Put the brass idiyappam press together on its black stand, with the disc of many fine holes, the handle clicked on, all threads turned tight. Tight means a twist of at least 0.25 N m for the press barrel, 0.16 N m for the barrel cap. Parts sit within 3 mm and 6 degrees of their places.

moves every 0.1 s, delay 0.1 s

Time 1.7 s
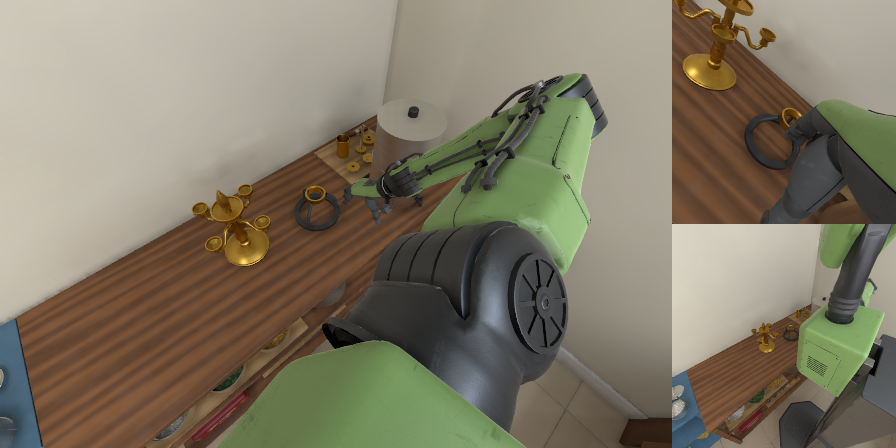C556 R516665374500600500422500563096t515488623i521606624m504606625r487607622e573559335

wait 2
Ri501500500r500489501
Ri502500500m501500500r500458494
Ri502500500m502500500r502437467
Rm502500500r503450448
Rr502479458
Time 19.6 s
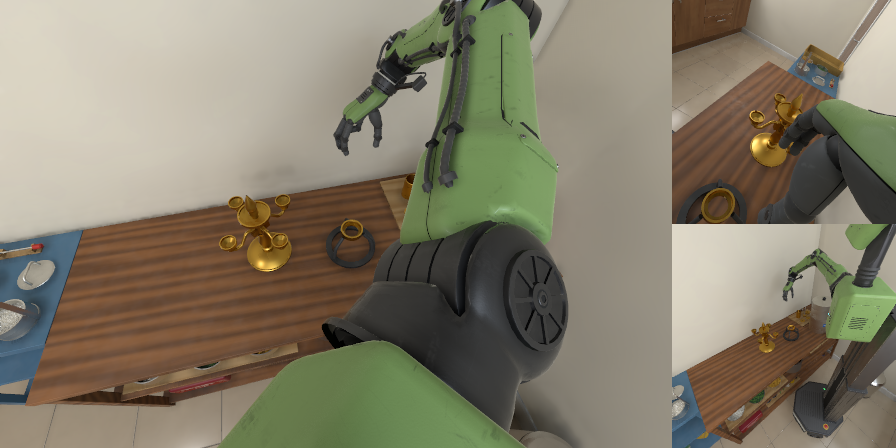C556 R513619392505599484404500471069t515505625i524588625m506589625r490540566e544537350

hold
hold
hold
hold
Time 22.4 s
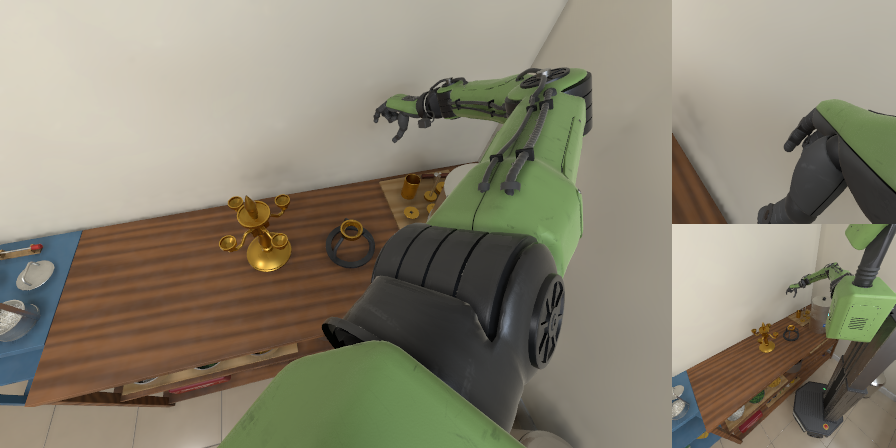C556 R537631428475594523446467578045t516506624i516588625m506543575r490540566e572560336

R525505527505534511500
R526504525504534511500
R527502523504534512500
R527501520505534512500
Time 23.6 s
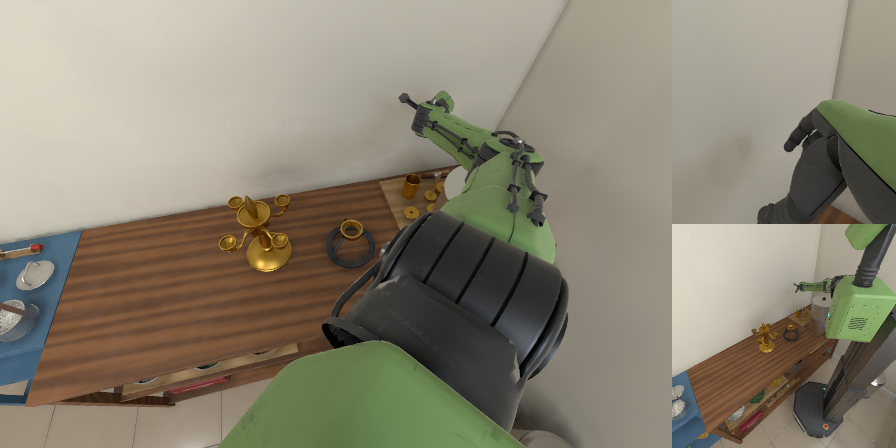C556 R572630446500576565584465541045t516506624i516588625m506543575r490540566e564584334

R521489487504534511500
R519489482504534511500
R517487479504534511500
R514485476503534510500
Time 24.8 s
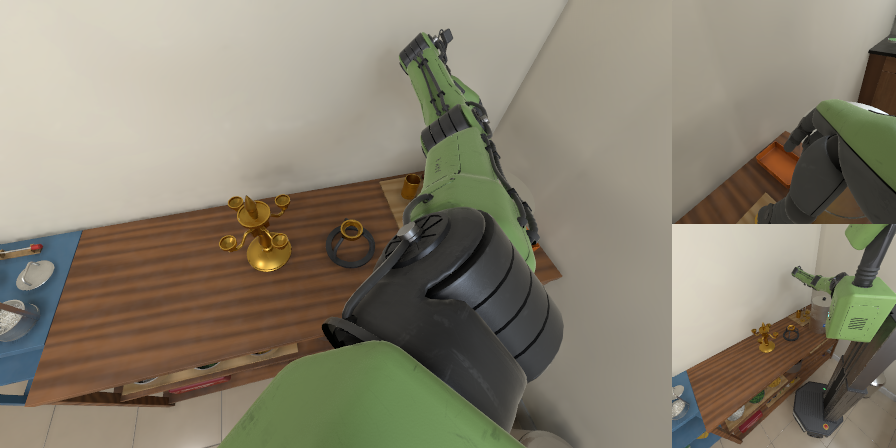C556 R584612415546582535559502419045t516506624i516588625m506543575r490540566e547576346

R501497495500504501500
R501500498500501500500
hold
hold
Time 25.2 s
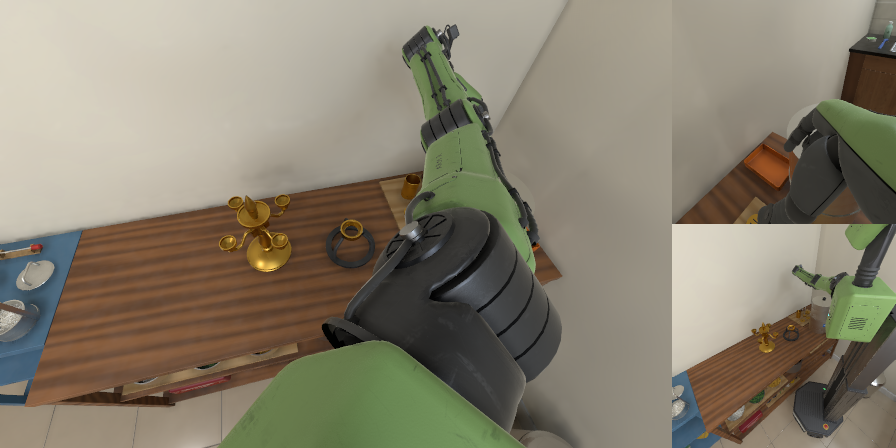C556 R585611414547582533555503417045t516506624i516588625m506543575r490540566e547575346

R500501500
R500504500e500504500
R499508500e500508500
R499511500e500512500
R500514500e500515500
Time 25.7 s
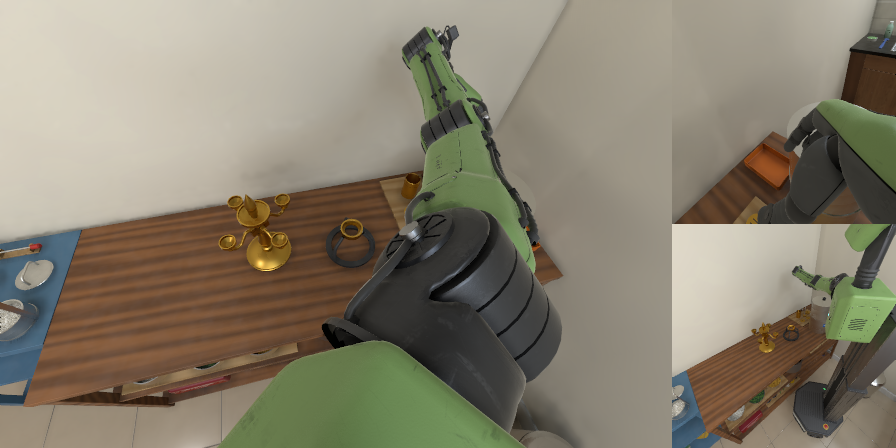C556 R585612414546582534556503417045t516506624i516588625m506543575r490540566e547576346

R500517500e501518500
R500520499e500520500
R500523499e499521500
R500525500e499522500
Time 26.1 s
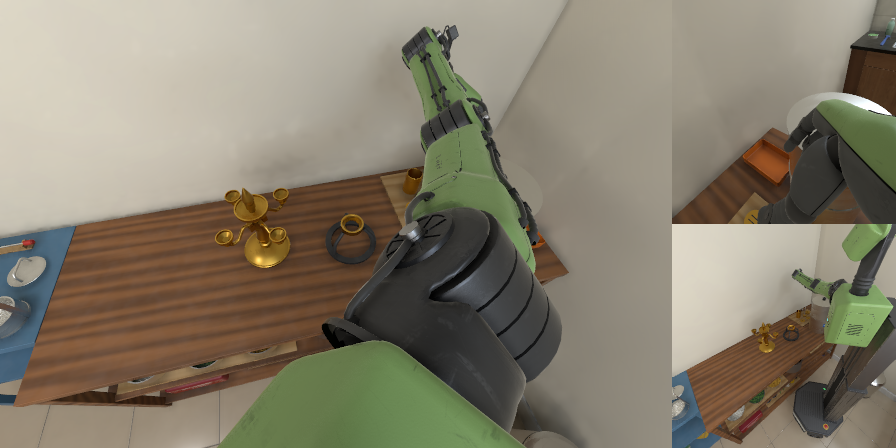C556 R585612414547582533555502417045t516506624i516588625m506543575r490540566e547576346

R500523500e500522500
R500521500e500522500
R500521499e500522500
R500521499e500522500
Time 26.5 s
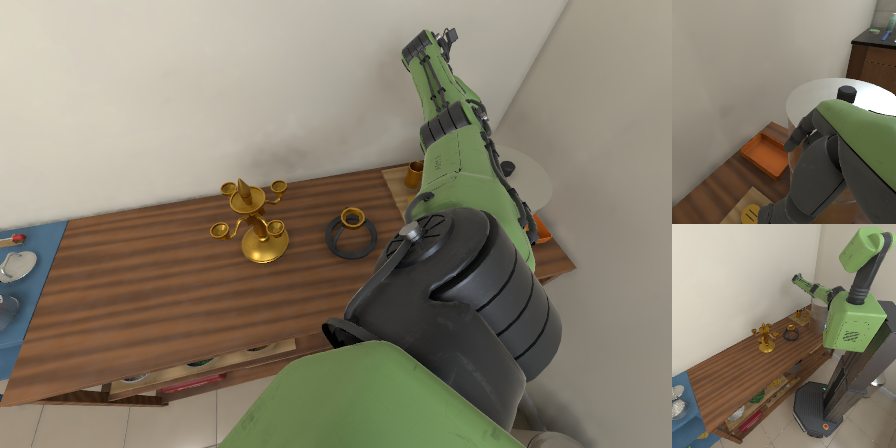C556 R585613414546582534556503417045t516506624i516588625m506543575r490540566e547577346

R499521500e500522500
R499521500e500522500
R500522500e500522500
R500522499e500522500
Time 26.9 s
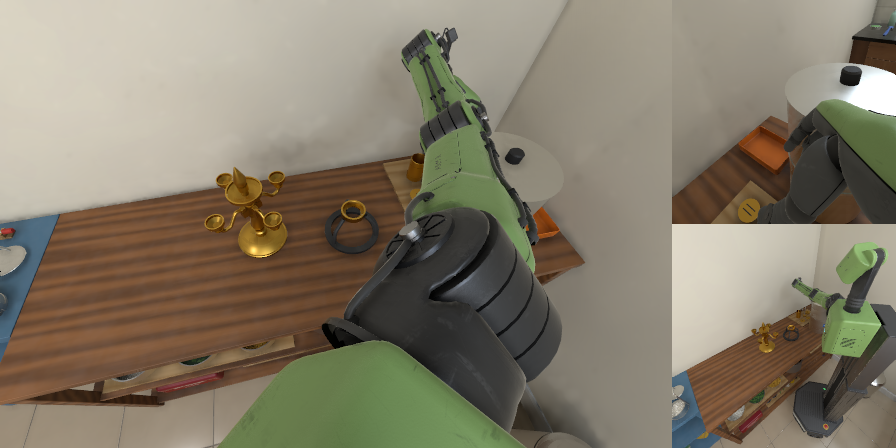C556 R585613414546582534556503417045t516506624i516588625m506543575r490540566e547577346

R500522499e500522500
R500521500e500522500
R500522500e500522500
R500521500e500521500
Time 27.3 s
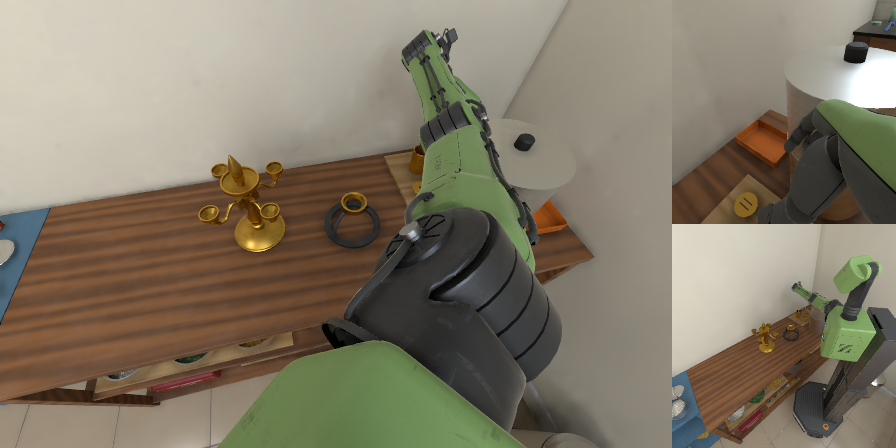C556 R585613414546582534556503417045t516506624i516588625m506543575r490540566e547577346

R500520499e500521500
R500521499e500521500
R499521500e500521500
R499520500e500521500
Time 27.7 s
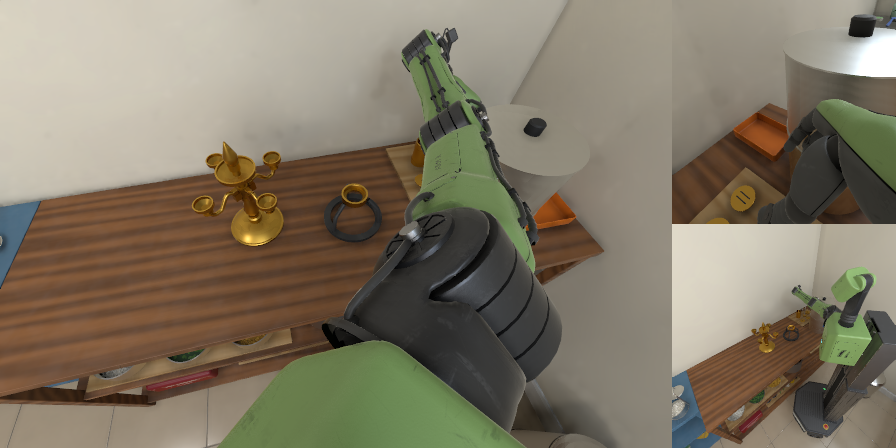C556 R585613414547582533555502417045t516506624i516588625m506543575r490540566e547577346

R500520500e500521500
R500521500e500521500
R500521499e500521500
R500520499e500521500
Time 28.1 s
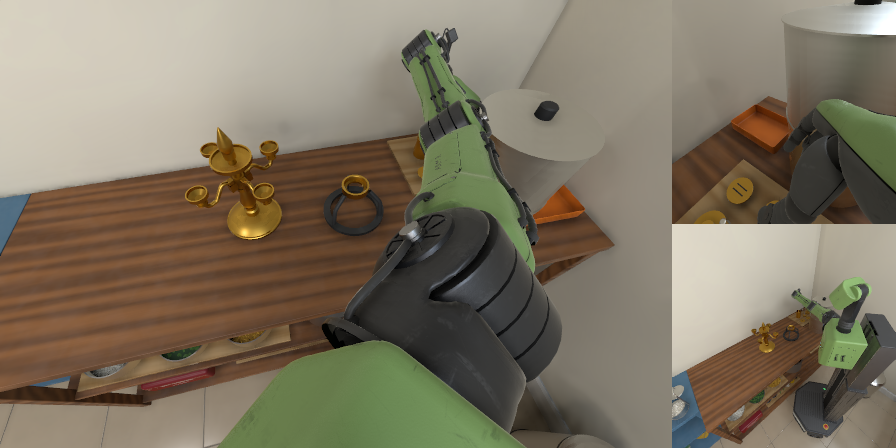C556 R585613414546582534556503417045t516506624i516588625m506543575r490540566e547577346

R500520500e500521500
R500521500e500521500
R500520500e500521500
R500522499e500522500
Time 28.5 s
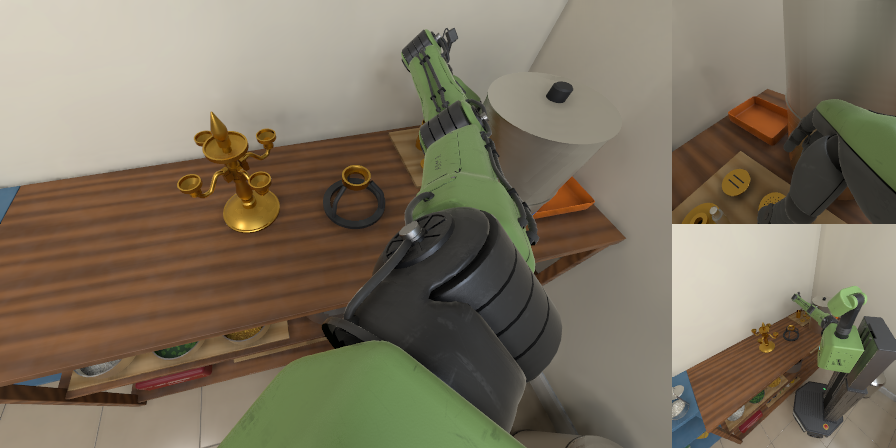C556 R585613414546582534556503417045t516506624i516588625m506543575r490540566e547577346

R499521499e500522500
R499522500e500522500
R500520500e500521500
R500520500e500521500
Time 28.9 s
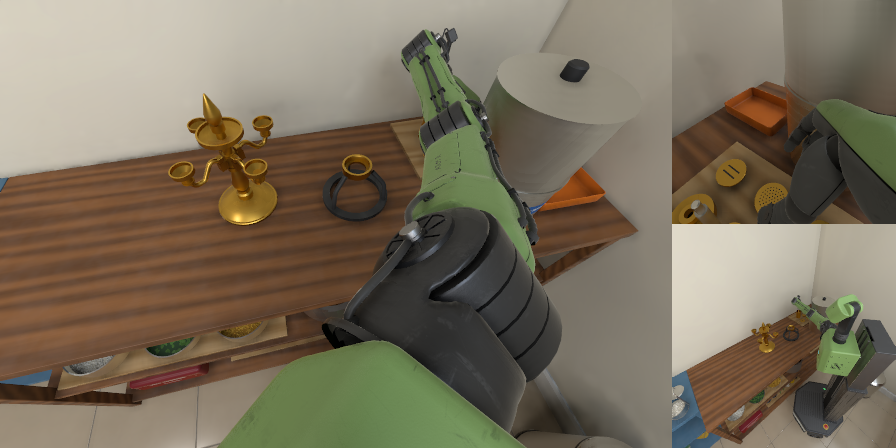C556 R585613414546582534556503417045t516506624i516588625m506543575r490540566e547577346

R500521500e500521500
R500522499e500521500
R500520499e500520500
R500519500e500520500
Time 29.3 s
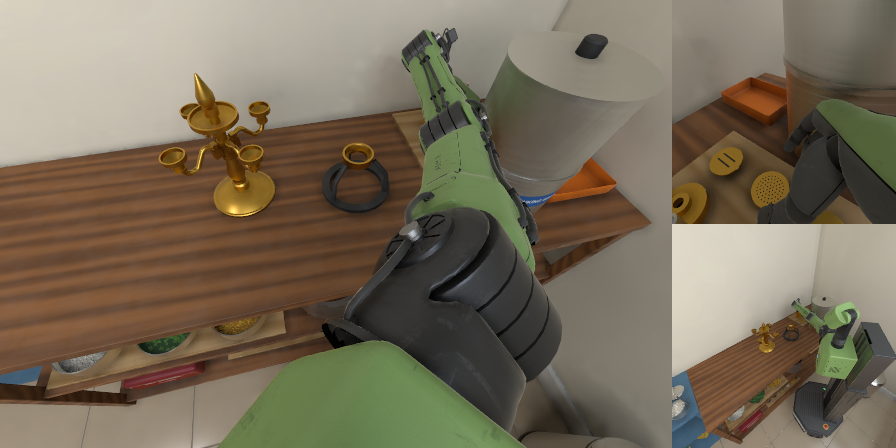C556 R585613414547582533555502417045t516506624i516588625m506543575r490540566e547577346

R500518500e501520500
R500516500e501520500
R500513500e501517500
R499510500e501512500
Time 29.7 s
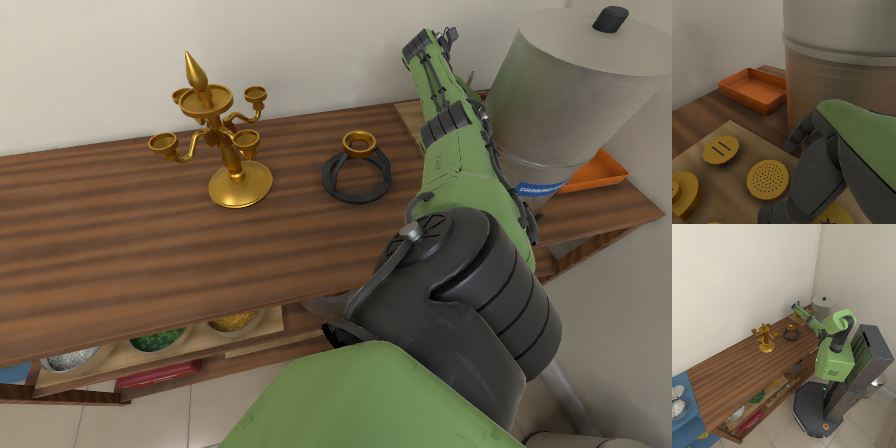C556 R585612414546582534556503417045t516506624i516588625m506543575r490540566e547576346

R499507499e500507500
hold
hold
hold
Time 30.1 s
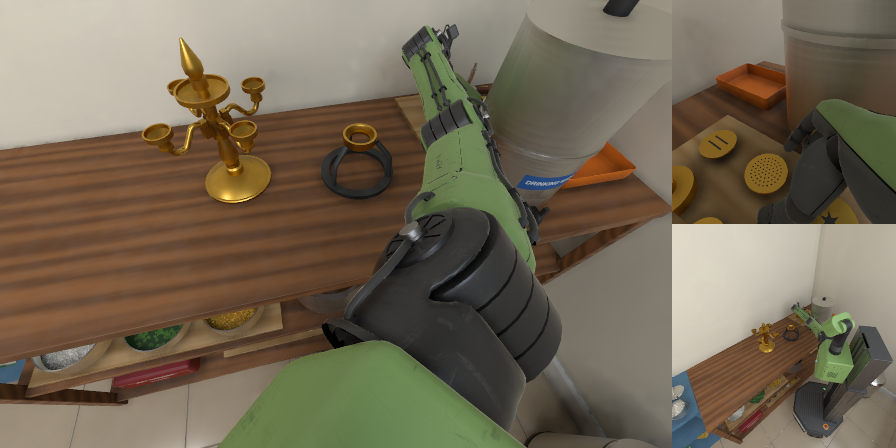C556 R585611414547582533555502417045t516506624i516588625m506543575r490540566e547575346

hold
R509504499499500500500
R516509497499501500500
R518513498499500499500
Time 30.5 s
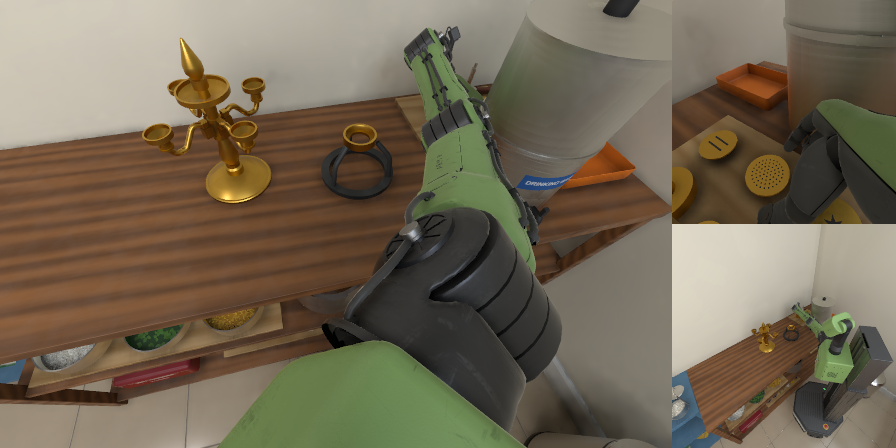C556 R588613413547582532555502416045t516506624i516588625m506543575r490540566e548575346

R514515500499497499500
R510514501499497499500
R505512501500497500500
R502507501
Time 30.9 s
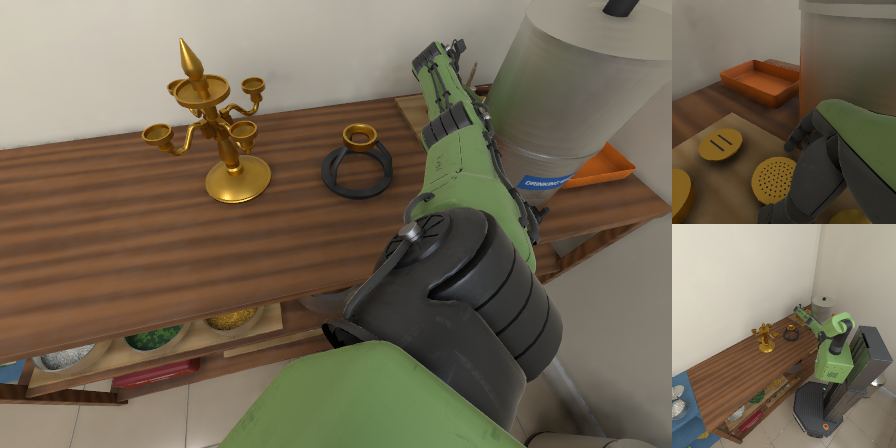C556 R593619413546582533558500418045t516506624i516588625m506543575r490540566e548576346

hold
hold
R500499500500500500500t499504500i499495500
Rt499505500
Rt500505500i500495500
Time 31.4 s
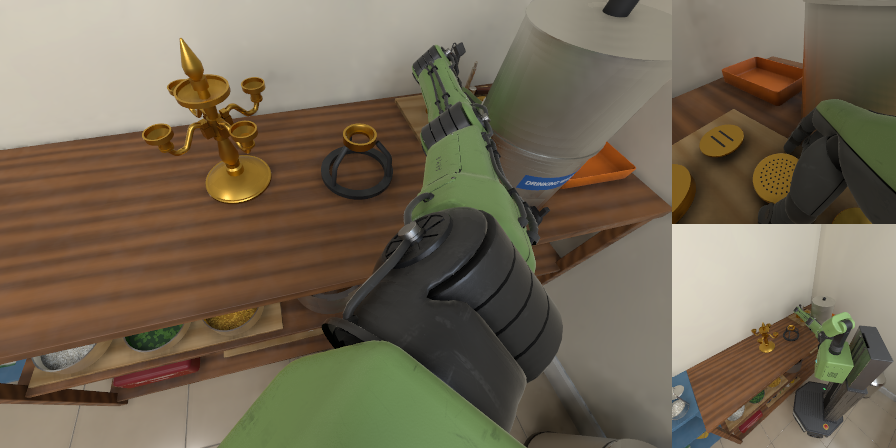C556 R593620413546582533558500419040t515509624i515585625m506543575r490540566e547576346

Rt500504500i500495500
Rt500504500i500495500
hold
Rm500500499
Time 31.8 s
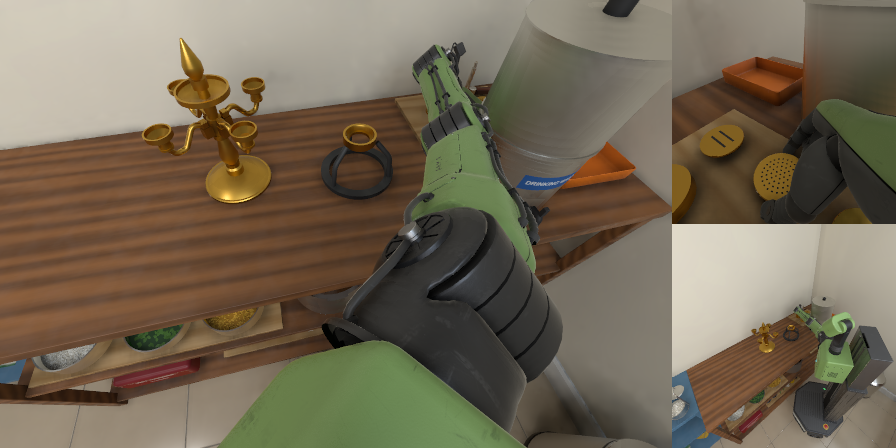C556 R593620413546582533558500419036t515511624i515581625m506543574r490540566e547576346

Rt501506500i501493500m500500497r500500497
hold
Rt501508499i501492499m500500497r500500497
Rm500500497r500500497
Rt500508499m500500497
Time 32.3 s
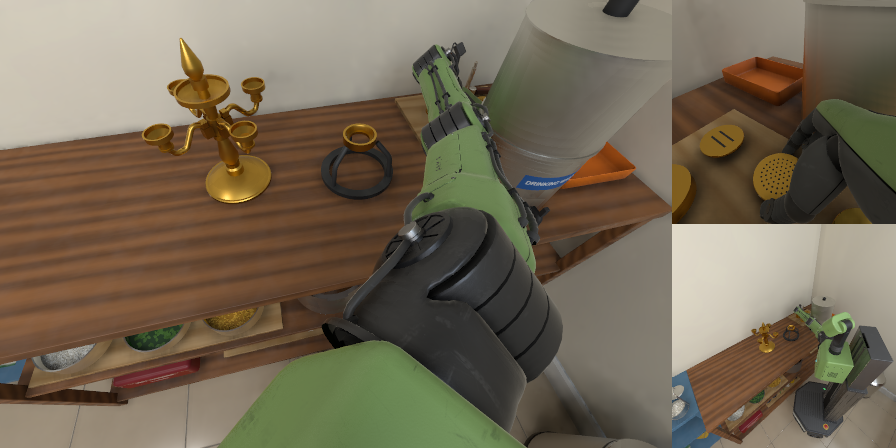C556 R593620413546582533558500419035t515512624i515580625m506543570r490540562e547576346

Rm500500497r500500497
R500498500
R500491500m500500497r500501498
R500481500500501500500
R499468500
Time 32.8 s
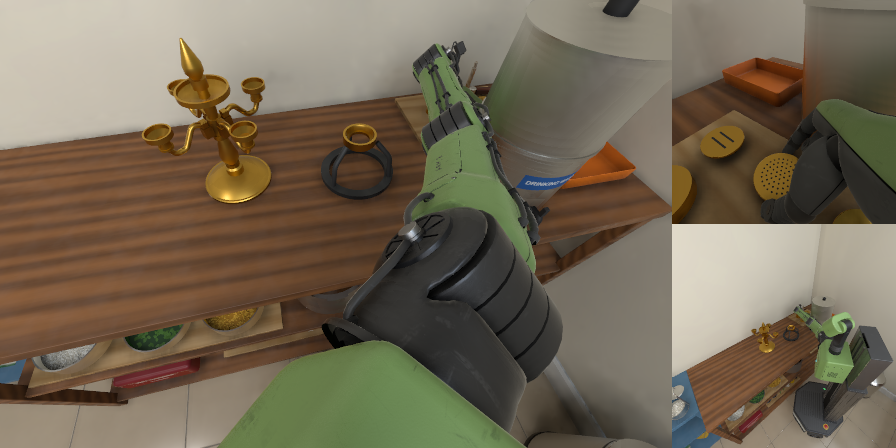C556 R593617414546582533558500419035t515512624i515580625m506544567r490541559e548575346

R497458501501500501500m500501498r499501499
R486457508504499506500
R472462516508497511500
R460470521507491513500
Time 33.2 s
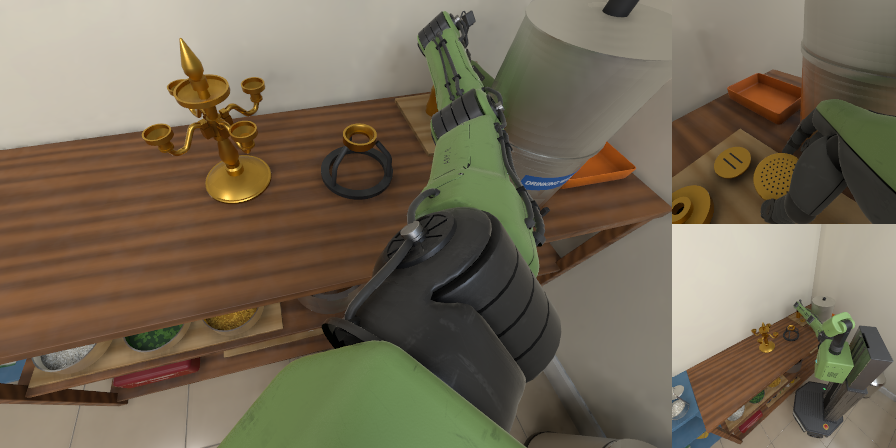C556 R589601416541583537558507419035t515512624i515580625m506544564r490542558e549568347

R454477523504485512500
R451483522501480509500
R450488520499475505500
R447494517497472502500
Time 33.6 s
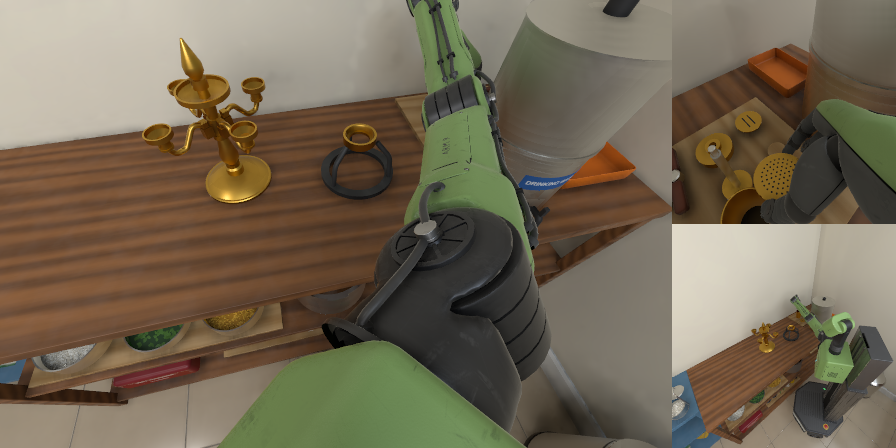C556 R568592426517586548574521436035t515512624i515580625m506544564r489542558e543568349

R445498514497470499500
R444502511497470498500
R443506507496471497500
R443507504497472497500
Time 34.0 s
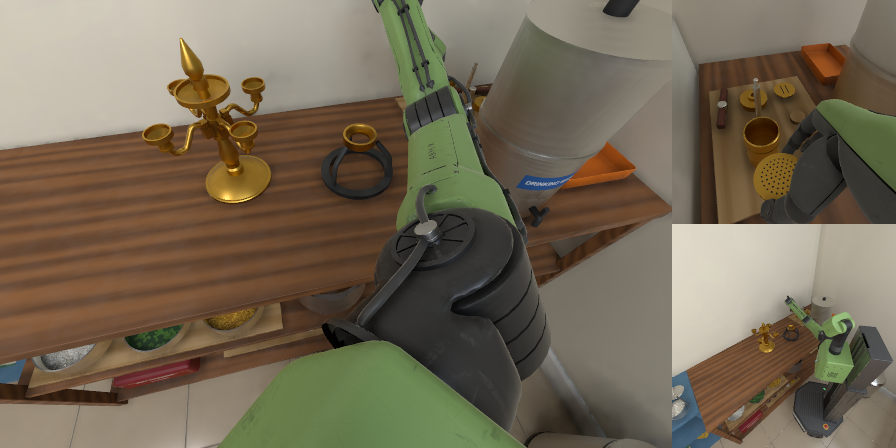C556 R544592431498589546594517472035t515512624i515580625m506544564r489542558e536574349

R443507501498472497500
R443506499500474497500
R443505496501476498500
R444502495502478500500
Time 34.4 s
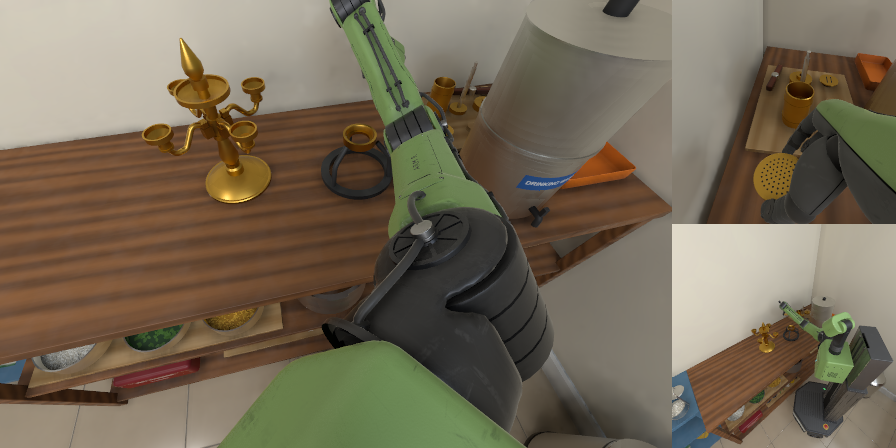C556 R519595431485590541599511510035t515512624i515580625m506544564r489542558e529582348

R447499494503481501500
R458496495503486502500
R471495497503491502500
R485496499502496502500
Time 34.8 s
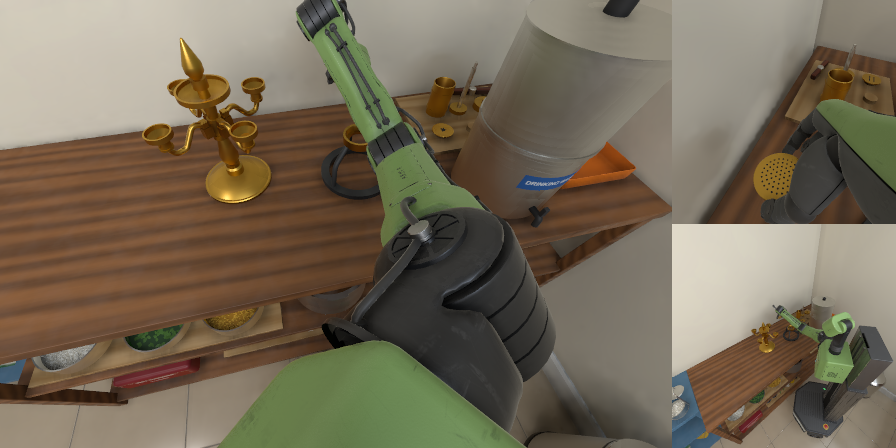C556 R499594428474588539593511535035t515512624i515580625m506544564r489542558e524586346

R494498499
hold
hold
hold
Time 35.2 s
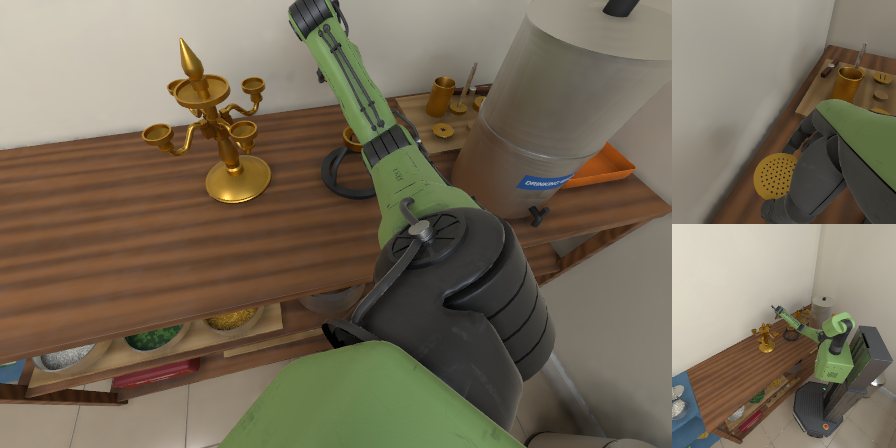C556 R497594428472587540592512537035t515512624i515580625m506544564r489542558e523586346

B493500500
B481500500
B467500500
R503497498 B455500500
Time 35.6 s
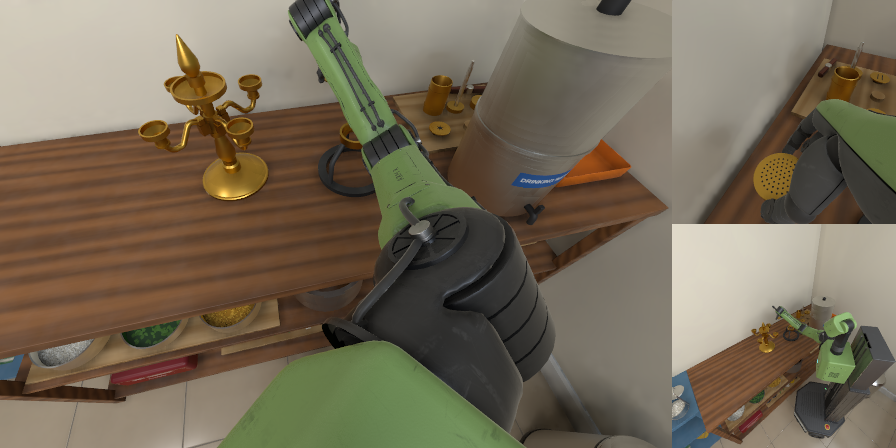C556 R497594428473588540592512537035t515512624i515580625m506544564r489542558e523586346

B446500500
B440500500
B437500500
B437500500
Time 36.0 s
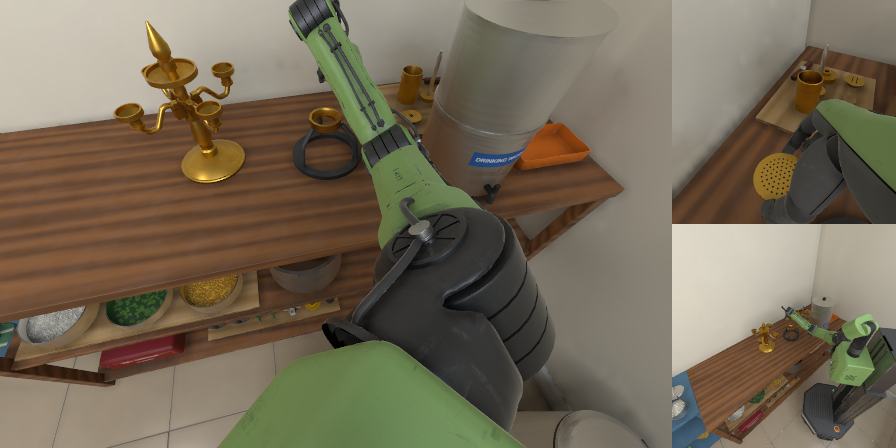C556 R497594428472588540592512537035t515512624i515580625m506544564r489542558e520586348

B440500500
B447500500
B456500500
B468500500
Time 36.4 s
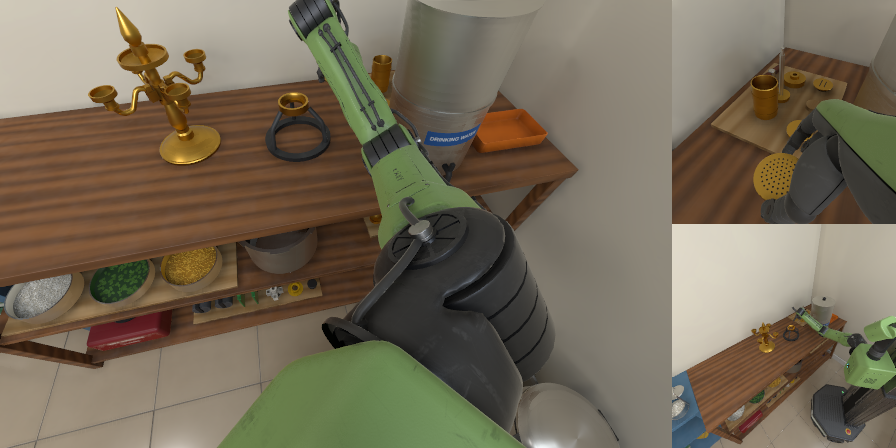C556 R497594428472587540592512537035t515512624i515580625m506544564r489542558e520586348

B481500500
hold
hold
hold
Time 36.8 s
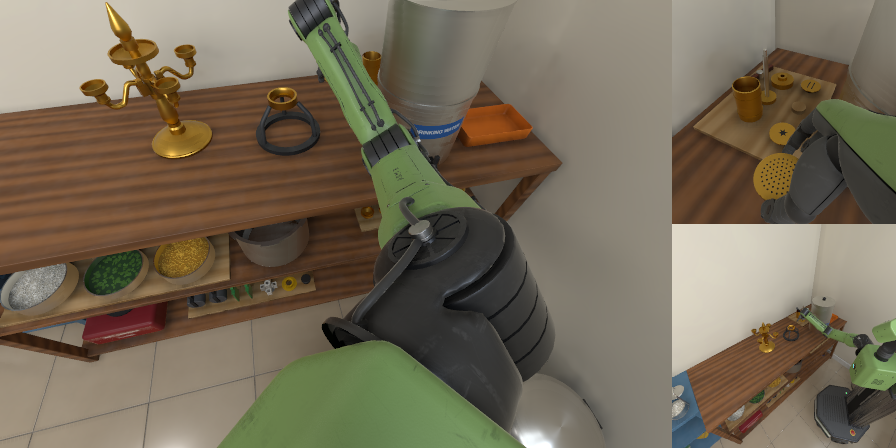C556 R497594428472587540592512537035t515512624i515580625m506544564r489542558e523586346

hold
hold
R492494497501496500500
R482488495502492500500
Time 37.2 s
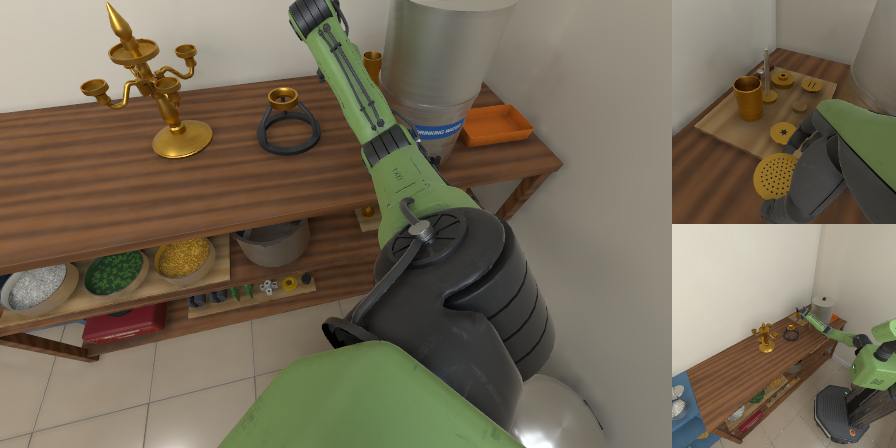C556 R496594428472587540592512537035t515512624i515580625m506544564r489542558e523586346

R471480490503487500500
R463475486504483500500
R457472482506481500500
R456473479507480499500
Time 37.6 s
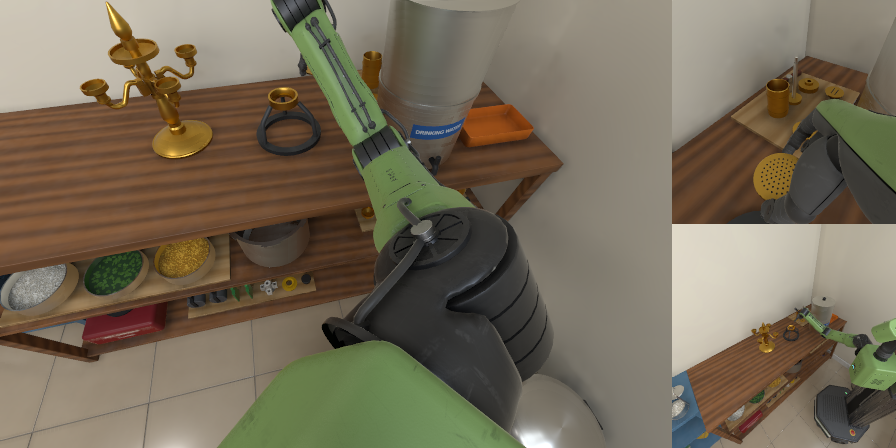C556 R481583422463585538580509559035t515512624i515580625m506544564r489542558e517587346

R458483476508480498500
R463495476508483498500
R477510484505490499500
R490517494
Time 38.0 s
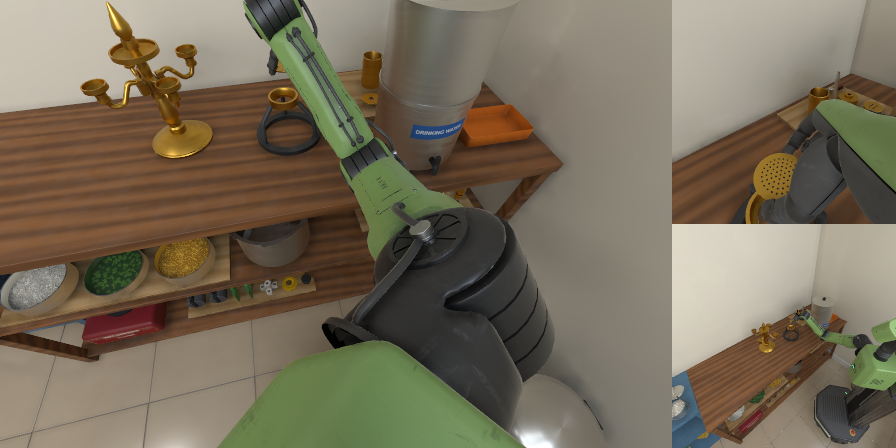C556 R467581413456582537564500577035t515512624i515580625m506544564r489542558e513593342

R498514499
R499505500
hold
hold
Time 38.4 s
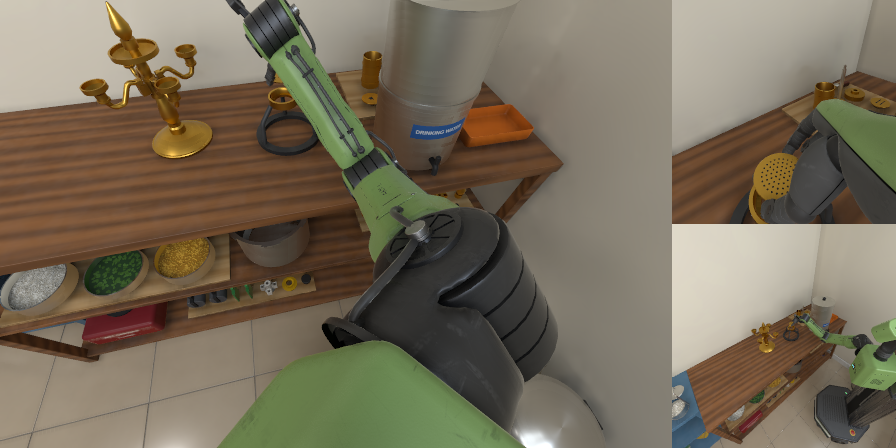C556 R466584413456582537564500577035t515512624i515580625m506544564r489542558e514595341

R498507502498500500500
R496514504497501501500
R496518503497501501500
R498519501
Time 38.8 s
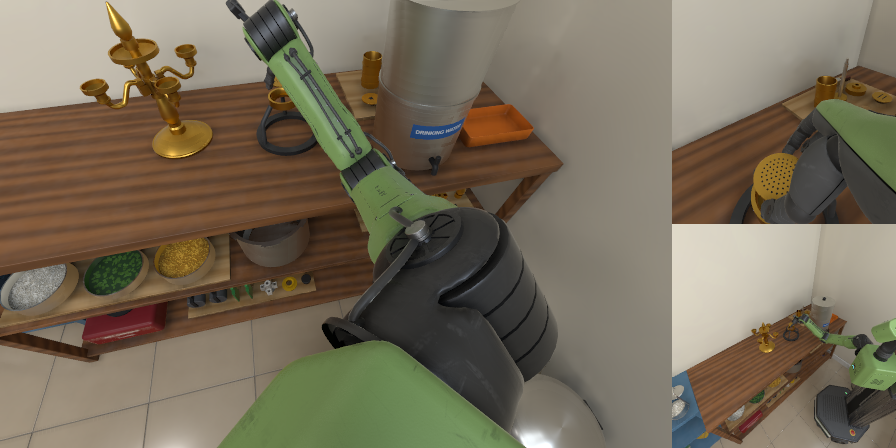C556 R465589414456583534565503576035t515512624i515580625m506544564r489542558e513596340

R500517500
R500512500
R500506500
R500502500
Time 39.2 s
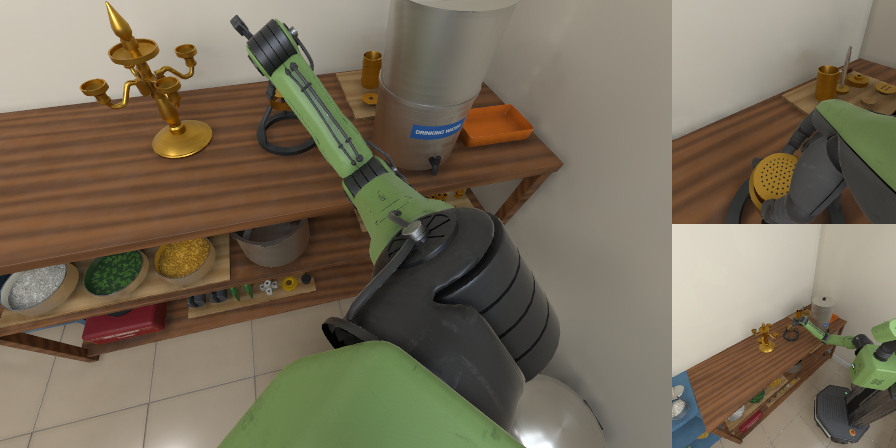C556 R465594414456583534565503576035t515512624i515580625m506544564r489542558e515599339

hold
hold
Rt501504500i500497500
R500500499t500501500i500501500
R500496499t500499500i500502500
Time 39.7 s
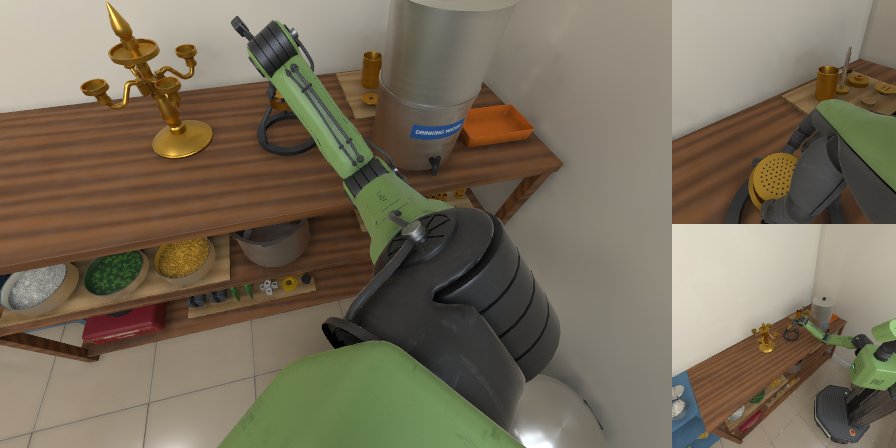C556 R465594414456583534565503576036t515511624i516580625m506544564r489542558e515599339

R499489500t500497500i500503500
R499477500t500495500i500505500m500500501r500500501
R500470500500499500500t500494500i500507500m500499505r500499504
R500470500m500499507r500499505
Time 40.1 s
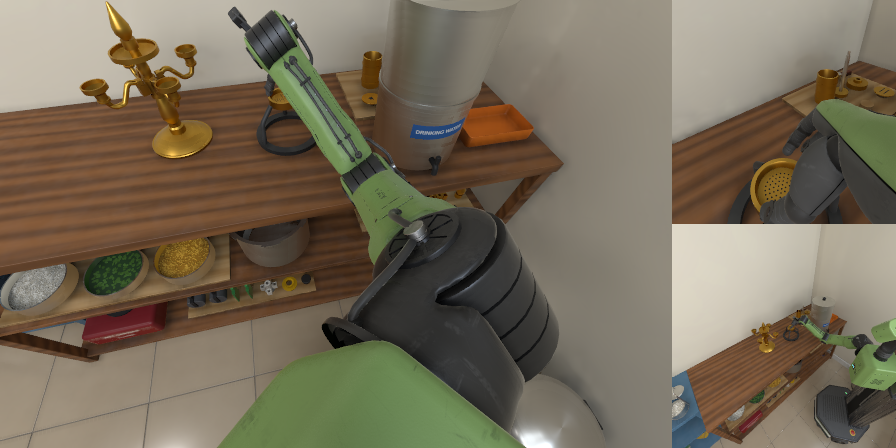C556 R464588414456583534565503576042t515508624i516585625m506544565r489542558e512595341

R500475500500499500500i499503500m500499507r500499505
R500486500m500500505r501499504
hold
Rr500500502
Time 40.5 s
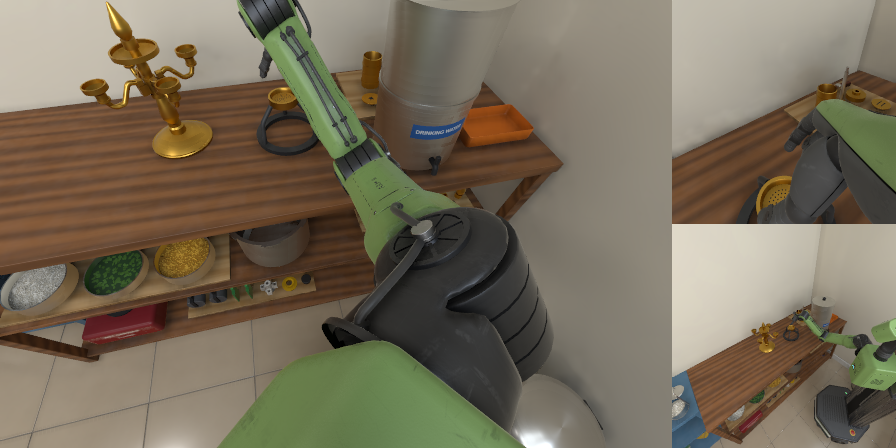C556 R465579414455583534564503577046t515505624i515589625m506543573r490540565e510591343

R500500500m500500501
hold
Rt500498501i501503501m500500505
Rt500493501i504508501m499505523
Rt500488500i506510501m499528544
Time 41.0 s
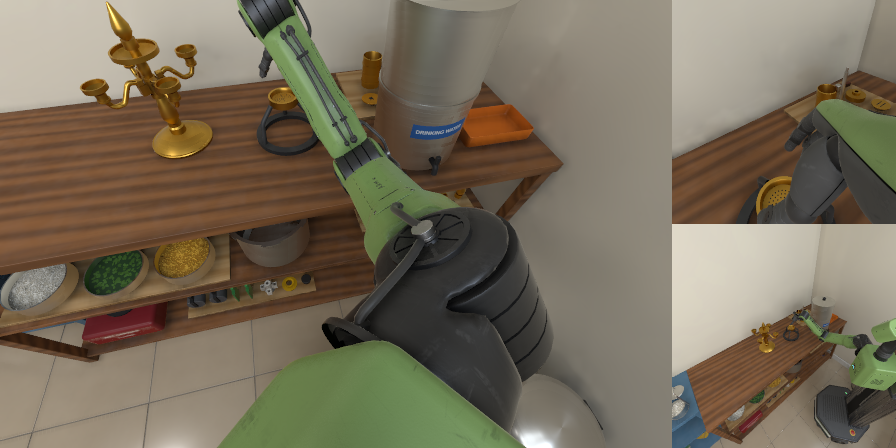C556 R465579414455583534564503577052t515502625i516593626m506543582r490541566e510591343

Rt500487498i506510499m500552543
Rt500491498i505509498m501555525
Rm501533506
Rm501516500
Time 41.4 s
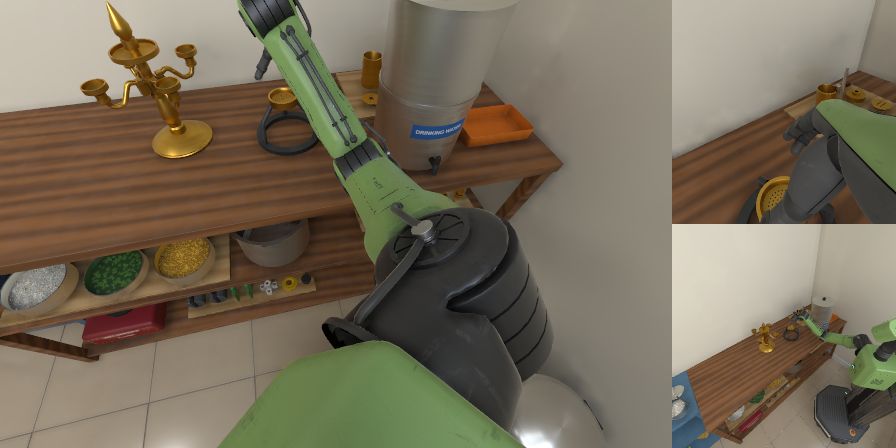C556 R465579414455583534564503577096t515489623i523605624m506600626r490541566e510591343

hold
hold
R503489502499499498500
R510481506498499496500
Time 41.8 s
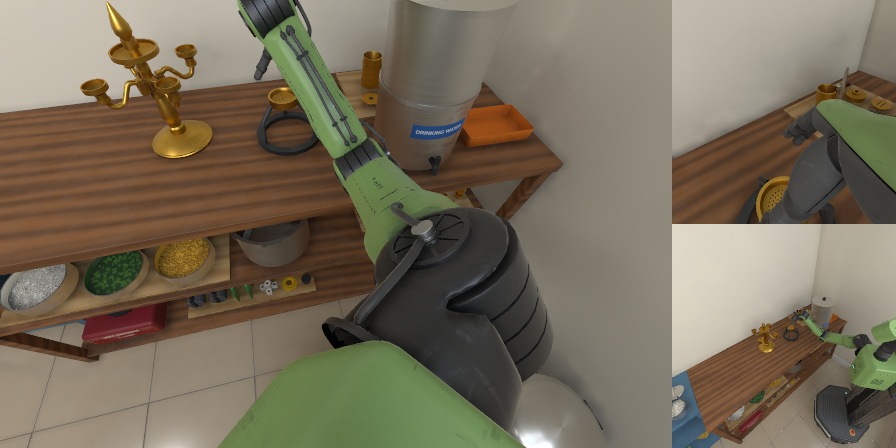C556 R465578414456584533563503577096t515488623i523606624m506606625r490541566e509590344

R526483513496500491500
R543495518493501486500
R551506519492502484500
R551513516492502485500
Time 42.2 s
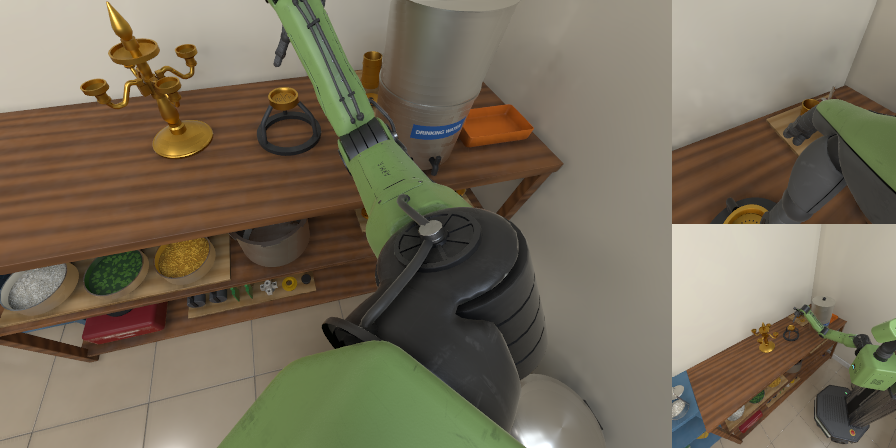C556 R481575421472592525564499577096t515488623i523606624m506606625r490541566e514582348

R542514511493502488500
R530511506495502492500
R516506502498501496500
hold
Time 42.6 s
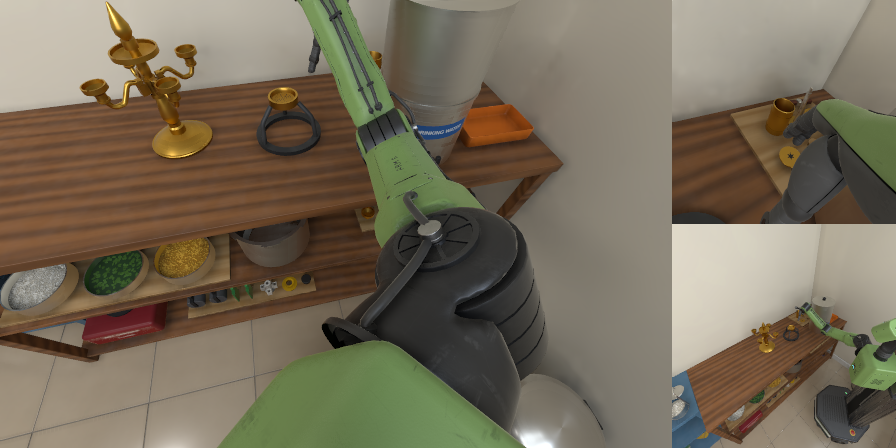C556 R495580424484597519566496575096t515488623i523606624m506606625r490541566e520580349

R501500499500500500500
hold
hold
B507500500
B519500500
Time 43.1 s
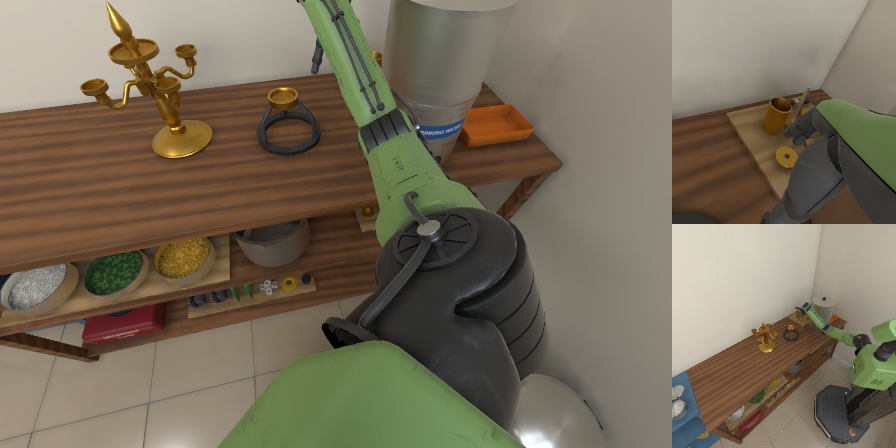C556 R495580424484597519566496575096t515488623i523606624m506606625r490541566e520581349

B533500500
B544500500
B554500500
B560500499
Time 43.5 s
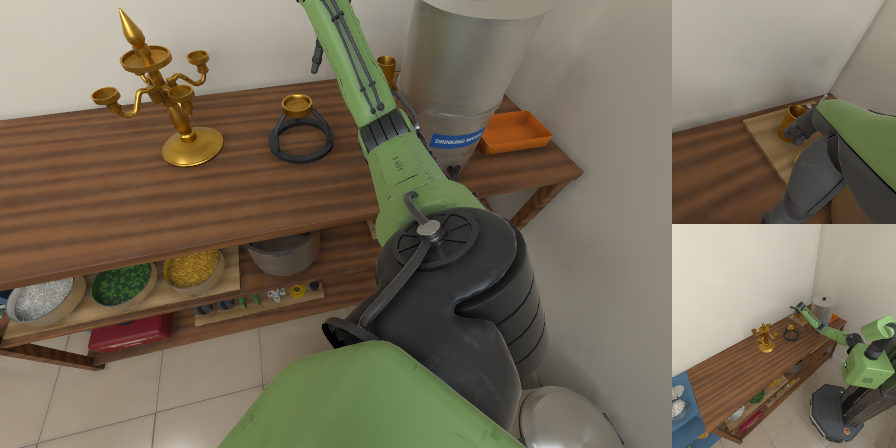C556 R495580424484597519566496575096t515488623i523606624m506606625r490541566e520580349

B564500499
B564500499
B561500500
B555500500
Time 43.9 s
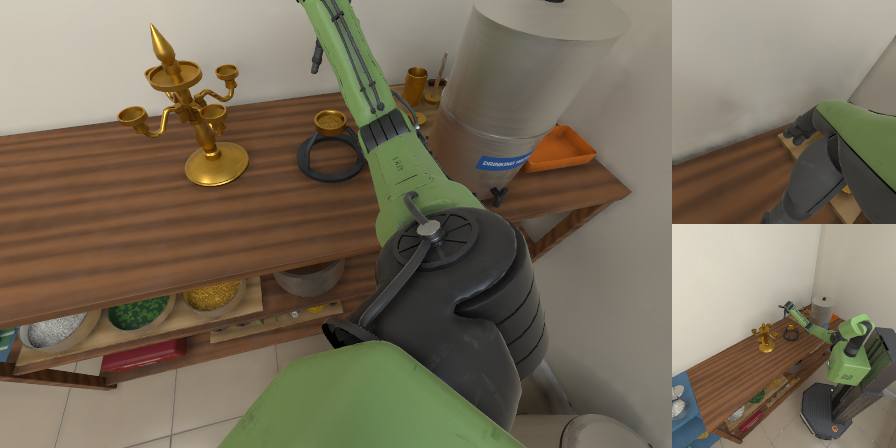C556 R495580424485597518566496575096t515488623i523606624m506606625r490541566e521580348

B547500500
B536500500
B523500500
hold
